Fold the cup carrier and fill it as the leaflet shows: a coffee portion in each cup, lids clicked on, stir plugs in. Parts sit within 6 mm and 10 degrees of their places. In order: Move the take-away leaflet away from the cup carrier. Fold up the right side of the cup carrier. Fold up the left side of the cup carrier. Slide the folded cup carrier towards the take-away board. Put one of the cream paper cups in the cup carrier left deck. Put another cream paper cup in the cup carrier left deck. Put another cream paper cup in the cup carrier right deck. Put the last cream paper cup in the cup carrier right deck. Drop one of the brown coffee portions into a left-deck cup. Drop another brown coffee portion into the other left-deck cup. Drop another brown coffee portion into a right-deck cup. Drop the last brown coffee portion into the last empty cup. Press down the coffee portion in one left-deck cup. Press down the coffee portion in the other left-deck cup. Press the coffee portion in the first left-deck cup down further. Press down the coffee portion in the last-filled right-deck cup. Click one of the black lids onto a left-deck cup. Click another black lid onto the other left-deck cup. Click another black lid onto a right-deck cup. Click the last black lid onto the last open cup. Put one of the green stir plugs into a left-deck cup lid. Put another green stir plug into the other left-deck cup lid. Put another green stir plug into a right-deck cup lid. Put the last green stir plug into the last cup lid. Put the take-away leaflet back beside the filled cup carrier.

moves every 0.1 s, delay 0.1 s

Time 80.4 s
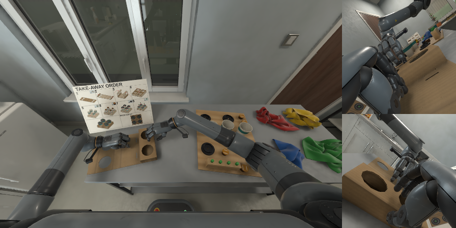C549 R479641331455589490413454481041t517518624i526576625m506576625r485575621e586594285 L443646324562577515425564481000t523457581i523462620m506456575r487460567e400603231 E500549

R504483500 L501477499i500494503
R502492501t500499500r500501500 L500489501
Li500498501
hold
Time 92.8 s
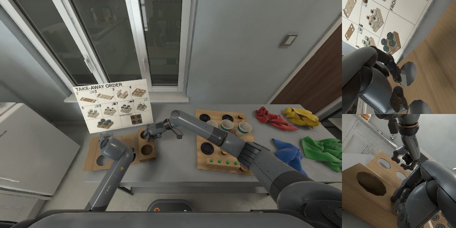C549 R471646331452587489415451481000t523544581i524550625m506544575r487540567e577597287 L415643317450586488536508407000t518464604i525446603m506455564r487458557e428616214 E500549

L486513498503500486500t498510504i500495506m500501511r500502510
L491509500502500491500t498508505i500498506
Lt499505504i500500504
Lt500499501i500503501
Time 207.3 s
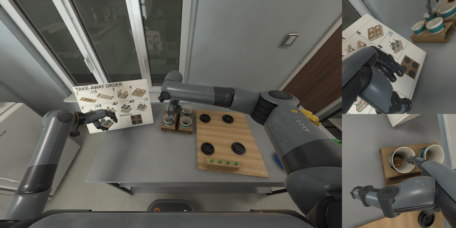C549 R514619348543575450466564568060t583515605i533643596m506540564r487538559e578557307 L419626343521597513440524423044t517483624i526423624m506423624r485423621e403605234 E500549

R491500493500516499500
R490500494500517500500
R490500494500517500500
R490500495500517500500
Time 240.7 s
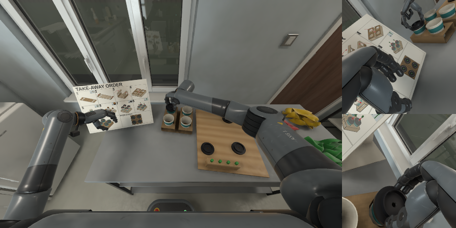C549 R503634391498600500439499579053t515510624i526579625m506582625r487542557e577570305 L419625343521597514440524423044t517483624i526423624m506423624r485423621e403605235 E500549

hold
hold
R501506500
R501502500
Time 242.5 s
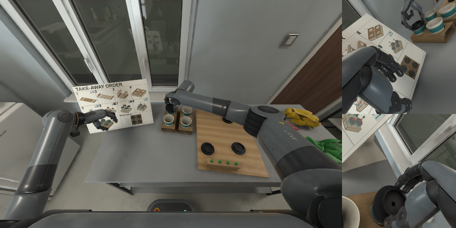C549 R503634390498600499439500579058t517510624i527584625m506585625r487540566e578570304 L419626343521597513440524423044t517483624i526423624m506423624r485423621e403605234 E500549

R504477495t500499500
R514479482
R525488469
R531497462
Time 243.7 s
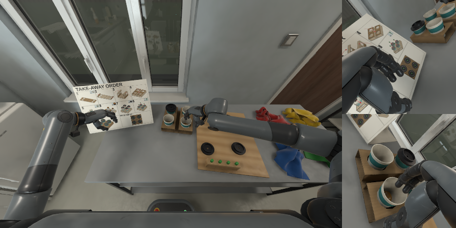C549 R538631348499600501440499580060t517508624i527585625m506585625r487540567e621562272 L419626343521597513440524423044t517483624i526423624m506423624r485423621e403605234 E500549

R531507461499500499500
R532507461
R531508461
R528517465499501500500
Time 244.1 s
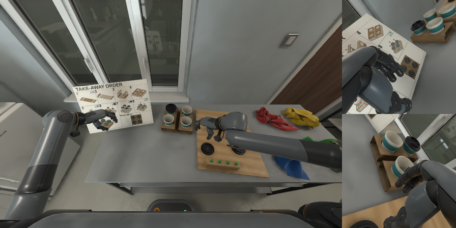C549 R552634330500600501440499580060t517508624i527585625m506585625r487540567e629552255 L419626343522597513440524423044t517483624i526423624m506423624r485423621e403605234 E500549

R523526471
R514528482
R505525493e500511498
R501515499
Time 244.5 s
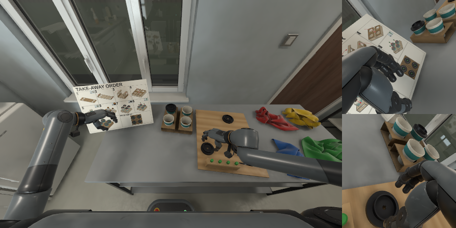C549 R558644322500600500441500581060t517508624i527585625m506585625r487540567e631552249 L419626343521597514440524423044t517483624i526423624m506423624r485423621e403605234 E500549

R500505501
hold
hold
R499506499501500500500
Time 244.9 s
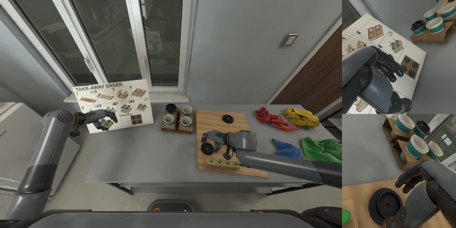C549 R558646322500600500441500581060t517508624i527585625m506585625r487540567e631554250 L419626343521597513440524423044t517483624i526423624m506423624r485423621e403605234 E500549

R498513499
R499514500
R500512500
R500507499
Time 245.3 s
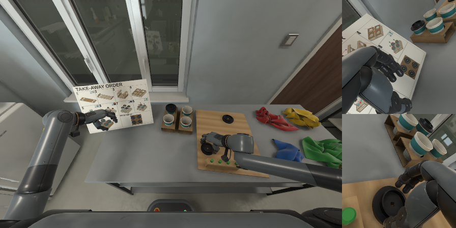C549 R558651322500600500441500581060t517508624i527585625m506585625r487540567e630558249 L419626343521597513440524423044t517483624i526423624m506423624r485423621e403605234 E500549

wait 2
R500502500t500501500i500499500
Rt500502500i500498500m500498500
Rt500505500i500495500m500495500
hold
Ri500495500m500495500
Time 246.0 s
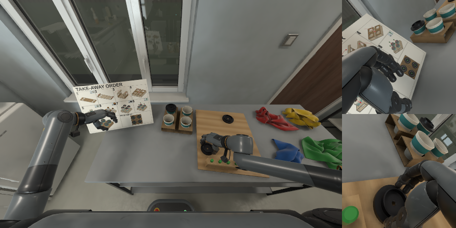C549 R558652322500600501441499581057t516509624i527583625m506583625r487540567e630560250 L419626343521597513440524423044t517483624i526423624m506423624r485423621e403605234 E500549

Rt501500500i500495500m500499500
hold
Rt500501500i500499500
Rt501513499i500495499m500494499r500500498
Rt501525497i499489499m500488498r500500497
Rt503535493i499484497m500483496r500500497
Rr500500497
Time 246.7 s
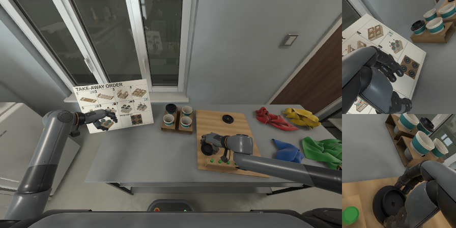C549 R558652322500600501441499581055t517509624i527580625m506582625r487540565e630560250 L419626343521597514440524423044t517483624i526423624m506423624r485423621e403605234 E500549

Rr500500497
Rr500500497
Rr500500497
hold
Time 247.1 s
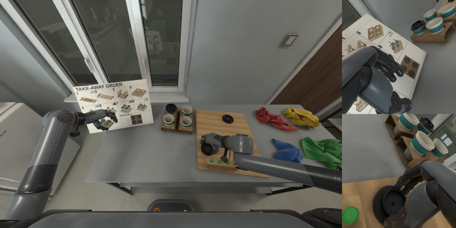C549 R558652322500600501441499581054t516510624i527580625m506582625r487540561e630560250 L419626343521597513440524423044t517483624i526423624m506423624r485423621e403605234 E500549

R501500500t503532494i499485498m500485497r500501497
R501490500t502531495
R501476501i499486498
R496463503t503529495r500501499
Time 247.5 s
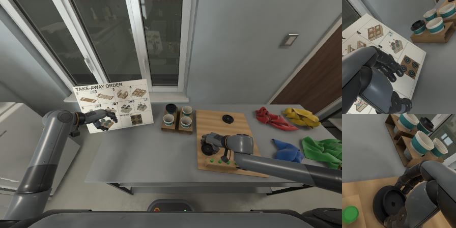C549 R558649322500600501441499581054t516510624i527580625m506582625r487541558e630555249 L419626343521597513440524423044t517483624i526423624m506423624r485423621e403605234 E500549

R491457506m500485496
R482461513500499499500
R473470521500498499500
R465482527499498500500
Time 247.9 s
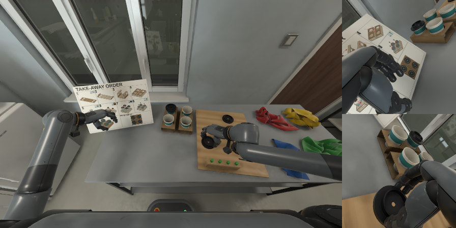C549 R554634325500600501441499581054t516510624i527580625m506582625r487542557e631549252 L419626343521597514440524423044t517483624i526423624m506423624r485423621e403605234 E500549

R462492530499498500500e486524539
R461497530500497500500
R461498529
R461499529501498500500
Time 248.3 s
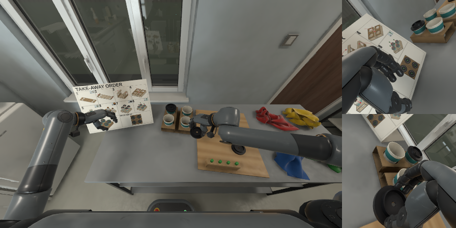C549 R537628337500600500438501578054t516510624i527580625m506582625r487542557e624558267 L419626343521597513440524423044t517483624i526423624m506423624r485423621e403605234 E500549

R461499529501498500500
R461500530500498500500
R461500530500498500500
R461499530501498500500
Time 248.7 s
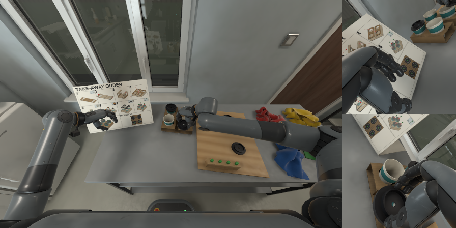C549 R518628352501600499435501576054t516510624i527580625m506582625r487542557e607568288 L419626343521597513440524423044t517483624i526423624m506423624r485423621e403605234 E500549

R462499528501498500500e464504528
R469499523501498500500
R478499517
R489500509
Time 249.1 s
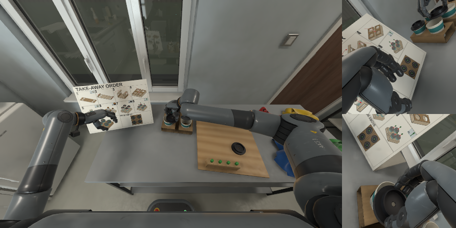C549 R504628362501600499433501574054t516510624i527580625m506582625r487542557e596569296 L419626343521597513440524423044t517483624i526423624m506423624r485423621e403605234 E500549

hold
hold
hold
hold
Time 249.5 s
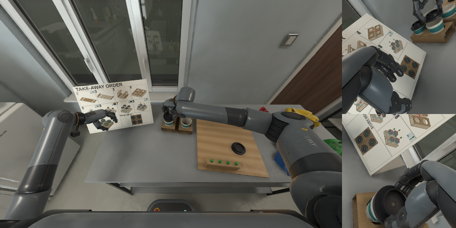C549 R501628365501600500433501574054t516510624i527580625m506582625r487542557e593570298 L419626343521597513440524423044t517483624i526423624m506423624r485423621e403605234 E500549

hold
R497507501500499501500
R495514502501499501500
R496515502
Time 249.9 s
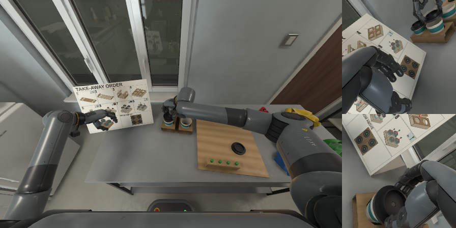C549 R500630365500600500432500574054t516510624i527580625m506582625r487542557e591572298 L419626343521597513440524423044t517483624i526423624m506423624r485423621e403605234 E500549

R499511501
R500510500
R500509500
R501510499
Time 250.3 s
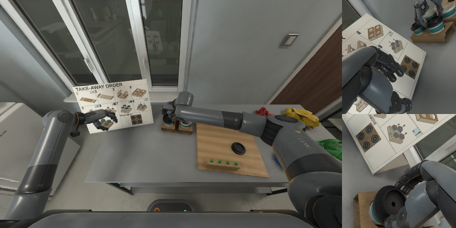C549 R499634366500600501432499574054t516510624i527580625m506582625r487542557e591573297 L419626343521597513440524423044t517483624i526423624m506423624r485423621e403605234 E500549

R501513499
R501513500
R501512500
R501506500
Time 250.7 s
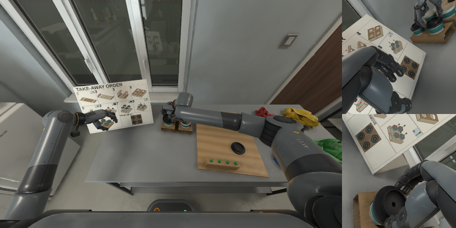C549 R499635366500600502432498573054t515510624i527580625m506582625r487542557e590574298 L419626343521597514440524423044t517483624i526423624m506423624r485423621e403606235 E500549

R502501499
R502500499
R502500498
R502500498
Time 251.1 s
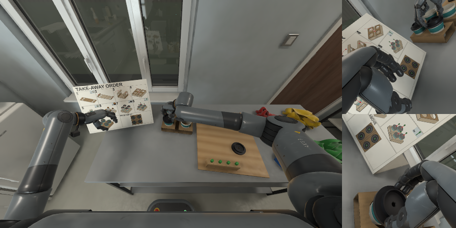C549 R499635365500600501432499574054t516510624i527580625m506582625r487542557e591574297 L419626343521597513441524423044t517483624i526423624m506423624r485423621e403605234 E500549

hold
hold
hold
hold
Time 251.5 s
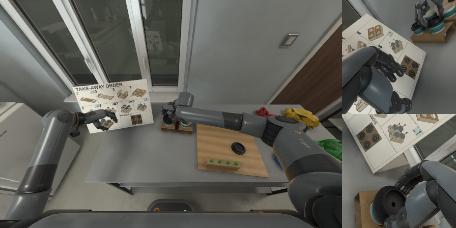C549 R500635365500600501432499574054t516510624i527580625m506582625r487542557e591574297 L419626343521597514440524423044t517483624i526423624m506423624r485423621e403605234 E500549

Rt503529495m500486497r500501499
R500499500t502522497i499491499m500490498r500500502
Rt501509500i500499500m500497500r500499505
Rt501500500i500504500m500502500r500497507
Rt501498500i500505500m500503500r500498507
R501497500i500505500r500500505
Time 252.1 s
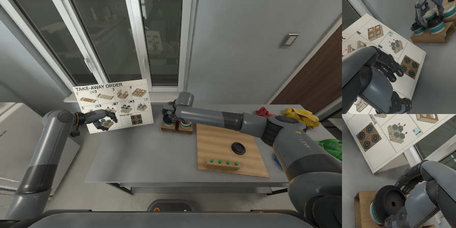C549 R500634365500600501432500574055t516511624i527581625m506583625r487541562e591574297 L419626343521597513440524423044t517483624i526423624m506423624r485423621e403605234 E500549

R503486500500501500500t501497500i500502500
R508477501t500499500e510485501
R525481503500503500500
R542490505500505500500
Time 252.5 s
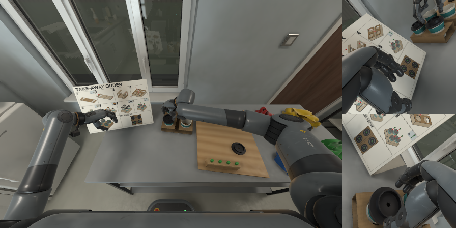C549 R503628365500600501433499574061t517508624i527585625m506585625r487541567e596569296 L419626343522597513441524423044t517483624i526423624m506423624r485423621e403605234 E500549

R551500505499506500500
R552506506499506500500
R552508506500507500500
R552508506500507500500
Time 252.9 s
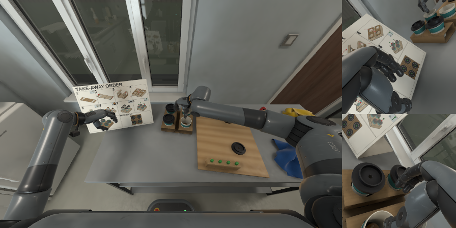C549 R522627368500600501439500580061t517508624i527585625m506585625r487541567e605567290 L419625343521597513440524423044t517483624i526423624m506423624r485423621e403605234 E500549

R551508506500506500500e520488483
R552508506500506500500e517488485
R553508507500507500500
R552508506499507500500
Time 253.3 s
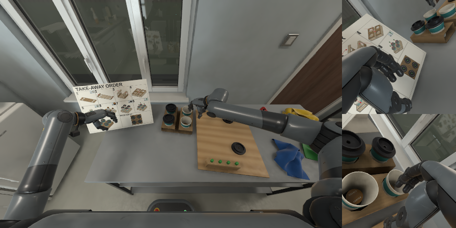C549 R545631371500600501448499585061t517508624i527585625m506585625r487541567e614563282 L419626343521597513440524423044t517483624i526423624m506423624r485423621e403605234 E500549

R551507506499506500500
R552508506500506499500
R552508506500507499500
R552508506500507500500
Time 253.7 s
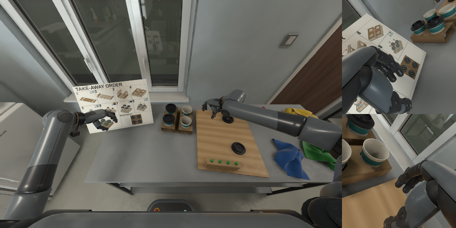C549 R568634373500600500456500590061t517508624i527585625m506585625r487541567e620560276 L419626343521597513440524423044t517483624i526423624m506423624r485423621e403605234 E500549

R552507507500506500500
R552508506500506500500
R551508506500506500500e501496500
R547509506500506500500
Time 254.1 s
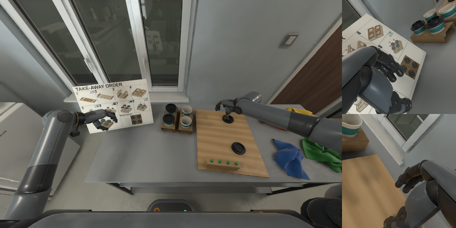C549 R591638376500600500466500594061t517508624i527585625m506585625r487541567e622558272 L419626343521597513440524423044t517483624i526423624m506423624r485423621e403605234 E500549

R534514505500505499500
R518520502
R507513501
R501504500
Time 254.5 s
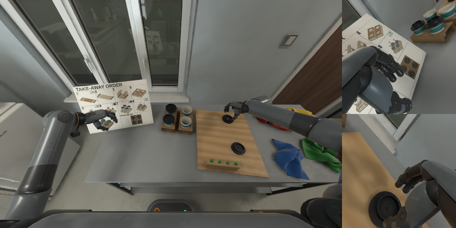C549 R606645378500600500472500596061t517508624i527585625m506585625r487541567e620561274 L419626343521597513440524423044t517483624i526423624m506423624r485423621e403605234 E500549

hold
hold
R500507499
R499514500
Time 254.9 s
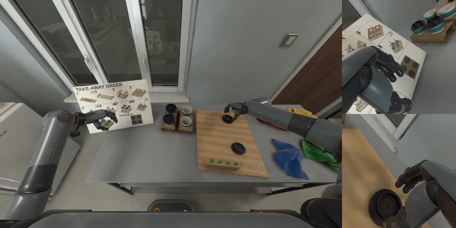C549 R607646378500600500472500596061t517508624i527585625m506585625r487541567e620561274 L419626343521597513440524423044t517483624i526423624m506423624r485423621e403605234 E500549

R499516500
R500513500
R500508499
hold
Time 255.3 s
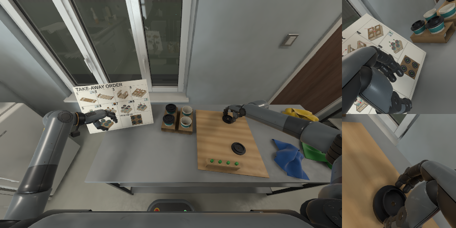C549 R606652378500600500472500596060t517508624i527585625m506585625r487541567e619565275 L419626343521597513440524423044t517483624i526423624m506423624r485423621e403605234 E500549

hold
hold
Rt500503500i500498500m500497500
Rt500505500i500496500m500495500
Ri500496500
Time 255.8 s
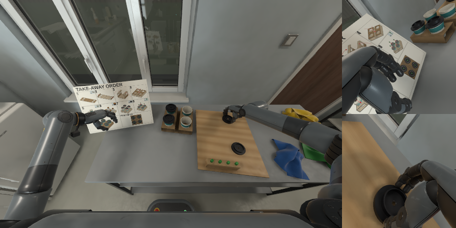C549 R606652378500600501472500596059t517509624i527585625m506585625r487541567e619565275 L419626343521597513440524423044t517483624i526423624m506423624r485423621e403605234 E500549

Rt500505500i500495500m500495500
Rt500499500i500495500m500500499
hold
Ri500495500
Rt501507500i500498500m500497500
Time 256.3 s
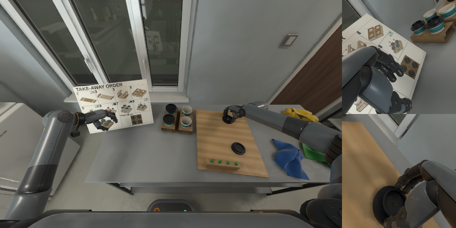C549 R606652378500600501472500596056t516509624i526579625m506583624r487541567e619565275 L419626343521597514440524423044t517483624i526423624m506423624r485423621e403605234 E500549

R500502500500500500500t501520498i499492499m500491499r500500498
Rt502532495i499486498m500486498r500500497
Rt503535493i499484497m500484497r500500497
Rr500500497
Rr500500497
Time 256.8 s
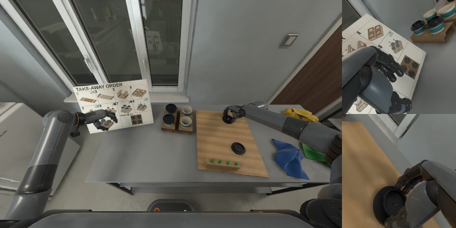C549 R606652378500600501472499596054t515510624i526579625m506583624r487541564e619565275 L419626343521597514440524423044t517483624i526423624m506423624r485423621e403605234 E500549

Rr500500497
Rr500500497
R500500500t504533493i499485497
R497487500t504531494i499486498m500485497r500501497
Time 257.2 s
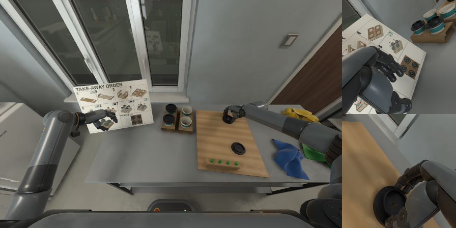C549 R606652378500600501472499596054t515510624i526579625m506583624r487541560e619565275 L419626343521597514440524423044t517483624i526423624m506423624r485423621e403605234 E500549

R490474501t504530494
R474471503500498500500t505529495i499487498m500485497
R457476504499496501500t504528495m500486497r500501499
R449480505499496500500e496495509
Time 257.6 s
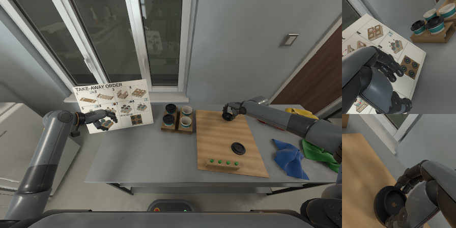C549 R601643379500600501471499596054t514511624i527579625m506584625r487542557e620561274 L419626343521597513440524423044t517483624i526423624m506423624r485423621e403605234 E500549

R447484506500496500500e494496511
R447486505500496500500
R447486505500495500500t504527495
R448486505500495501500
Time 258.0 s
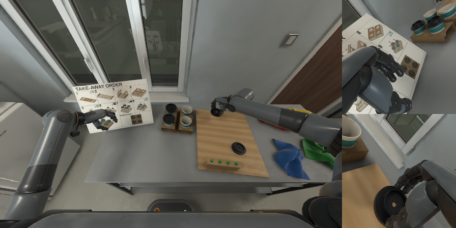C549 R578635381500600500465500594054t514511624i527579625m506584625r486542557e618559278 L419625343521597513440524423044t517483624i526423624m506423624r485423621e403605234 E500549

R447485506500496501500
R447486505499496500500
R447485505500496500500
R447485505500496500500e478501521
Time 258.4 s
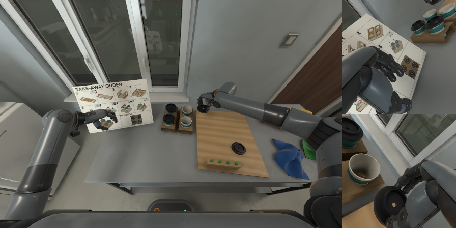C549 R551628383500600499458501591054t514511624i527579625m506584625r486542557e609562288 L419625343521597513440524423044t517483624i526423624m506423624r485423621e403605234 E500549

R450488505500496500500e476499522
R463500504500497500500e480504515
R479511502500498500500
R491510501
